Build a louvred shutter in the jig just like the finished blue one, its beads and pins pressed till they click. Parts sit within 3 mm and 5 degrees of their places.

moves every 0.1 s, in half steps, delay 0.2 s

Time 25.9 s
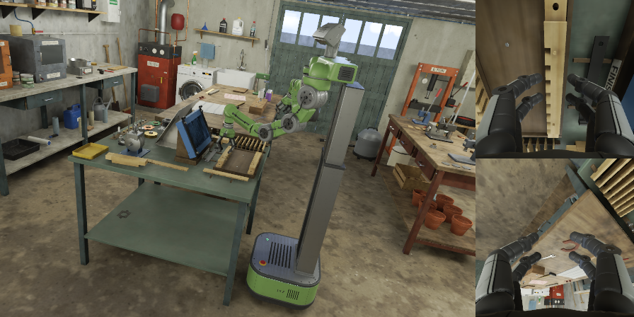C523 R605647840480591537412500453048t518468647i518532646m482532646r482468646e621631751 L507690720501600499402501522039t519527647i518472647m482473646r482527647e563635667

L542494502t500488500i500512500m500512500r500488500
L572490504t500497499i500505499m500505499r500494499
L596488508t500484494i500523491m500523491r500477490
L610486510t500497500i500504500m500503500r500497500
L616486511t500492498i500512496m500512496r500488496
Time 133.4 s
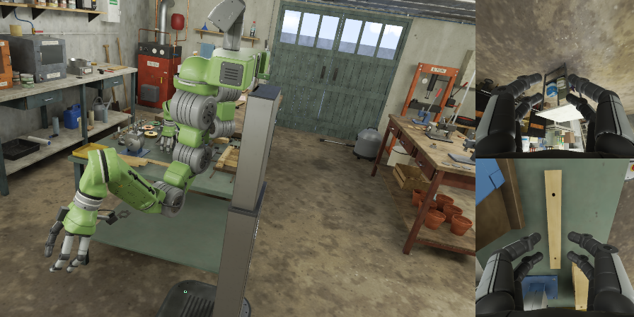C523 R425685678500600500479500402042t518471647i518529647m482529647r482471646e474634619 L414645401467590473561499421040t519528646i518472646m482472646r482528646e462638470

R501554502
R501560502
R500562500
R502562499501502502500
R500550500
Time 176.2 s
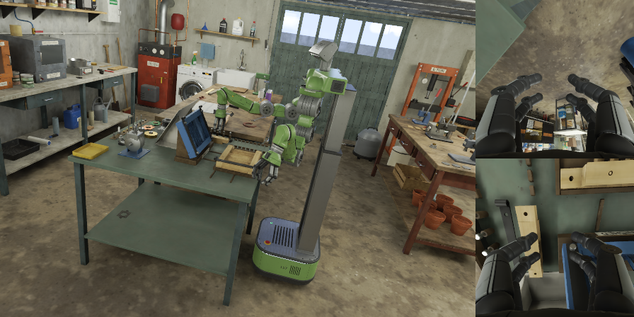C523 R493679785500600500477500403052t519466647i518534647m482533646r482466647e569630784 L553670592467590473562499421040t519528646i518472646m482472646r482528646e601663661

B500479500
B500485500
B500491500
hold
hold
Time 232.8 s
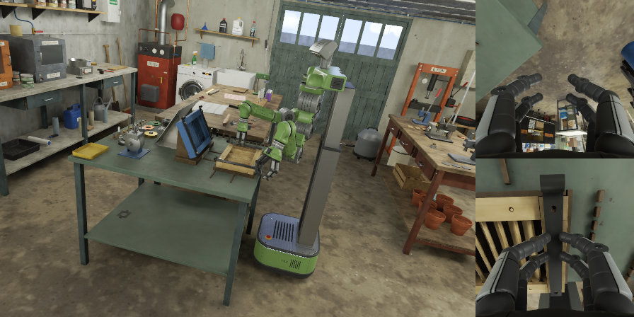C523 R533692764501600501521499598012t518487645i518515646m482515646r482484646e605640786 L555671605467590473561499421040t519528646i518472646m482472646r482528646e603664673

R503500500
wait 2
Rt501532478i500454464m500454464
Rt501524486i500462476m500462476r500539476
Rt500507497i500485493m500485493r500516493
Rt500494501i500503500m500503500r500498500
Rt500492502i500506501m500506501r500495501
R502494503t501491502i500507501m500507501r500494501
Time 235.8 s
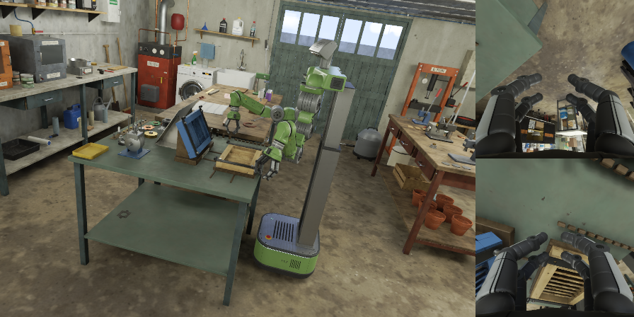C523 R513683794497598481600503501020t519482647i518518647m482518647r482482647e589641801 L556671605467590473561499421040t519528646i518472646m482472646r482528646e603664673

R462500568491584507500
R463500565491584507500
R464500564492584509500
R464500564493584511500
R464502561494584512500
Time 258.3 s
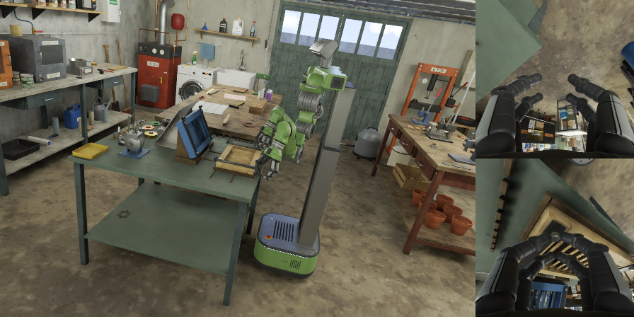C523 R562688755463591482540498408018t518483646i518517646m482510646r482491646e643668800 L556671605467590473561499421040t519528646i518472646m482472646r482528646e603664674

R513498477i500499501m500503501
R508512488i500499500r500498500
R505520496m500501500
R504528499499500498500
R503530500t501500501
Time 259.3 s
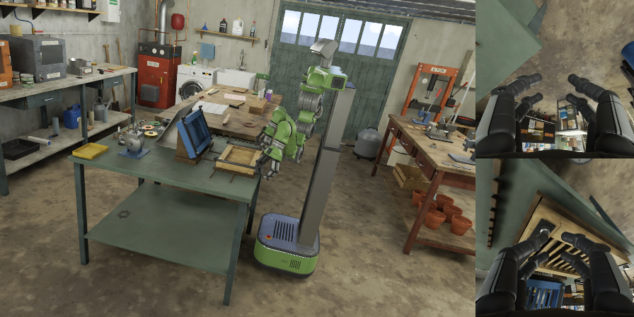C523 R564688751462591483540500408019t517483646i518518646m482518647r482482647e643669800 L556670605467590473561499421040t519528646i518472646m482472646r482528646e603664674

R503494500t502499501
hold
Rt499500500
hold
R501494502t499498499i500502500m500503500r500498500
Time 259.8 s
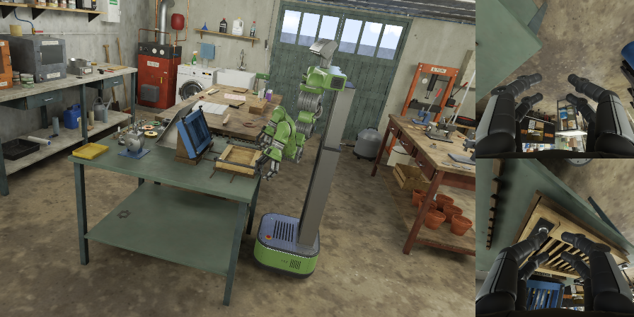C523 R564687751463591482540498408021t520481647i518518646m482518647r482482647e642668800 L556671605467590473562499421040t519528646i518472646m482472646r482528646e603664674

R500480500t500492499i500508500m500508500r500492500
R500460503t500491500i500510500m500510500r500490500
R492434516
R484414531i500504500r500496500
R474410544
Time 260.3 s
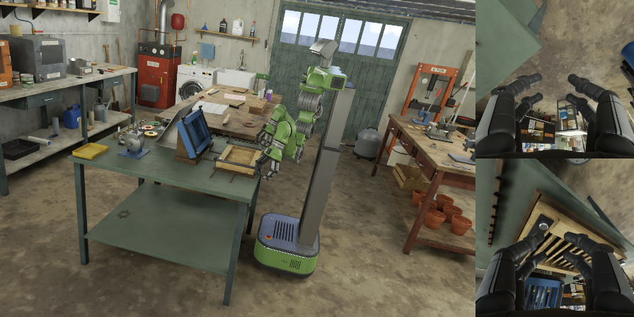C523 R564681751463591482540498408036t518474647i518526646m482525647r482474647e640666798 L556671605467590473561499421040t519528646i518472646m482472646r482528646e603664674

R470420552
R475438545
R482460532
R492480516e508464504 Le500502500
hold
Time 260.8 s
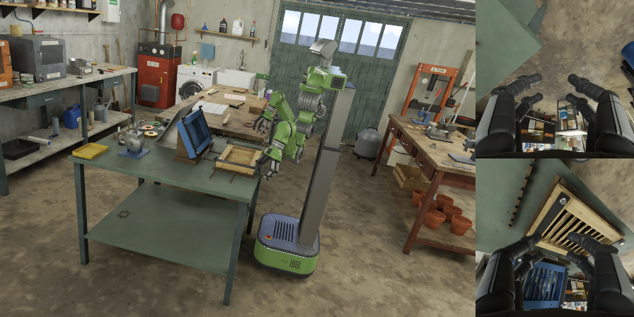C523 R557662761463591481540497408040t518472647i518528646m482528647r482472647e633656795 L556670605467590473561499421040t519528646i518472646m482472646r482528646e603664674

R501498502
hold
hold
hold
hold
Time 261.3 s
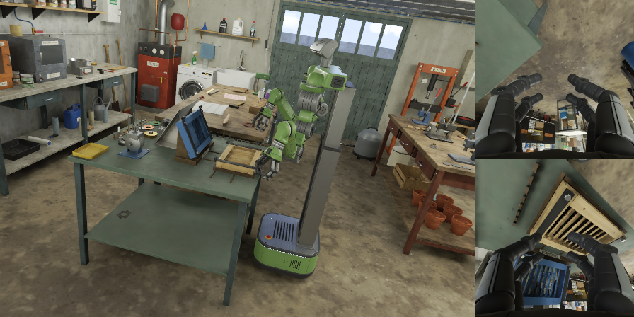C523 R556660763463591482540498408040t518472647i518528646m482528647r482472647e634653795 L556671605467590473561499421040t519528646i518472646m482472646r482528646e603664674

hold
hold
hold
hold
hold
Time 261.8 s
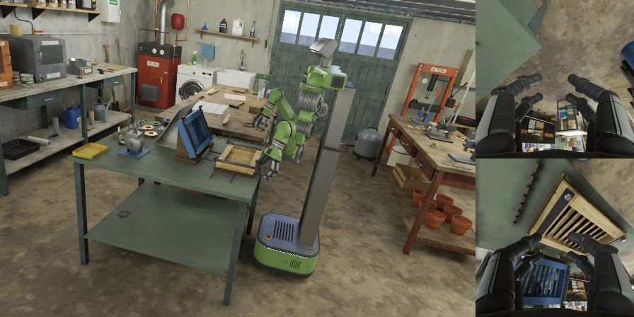C523 R556660763463591482540498408040t518472647i518528646m482528647r482472647e634653795 L556671605467590473561499421040t519528646i518472646m482472646r482528646e603664674

hold
hold
hold
hold
hold
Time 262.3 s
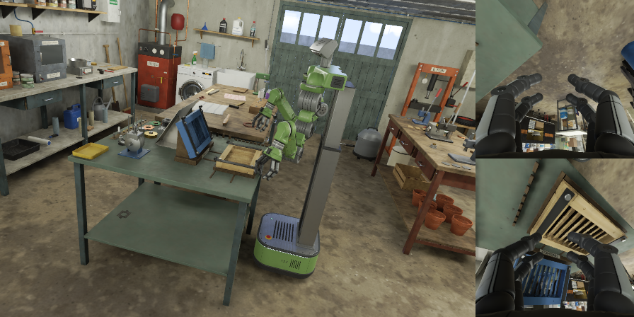C523 R556660763463591482540498408040t518472647i518528646m482528647r482472647e634653795 L556671605467590473561499421040t519528646i518472646m482472646r482528646e603664674

done
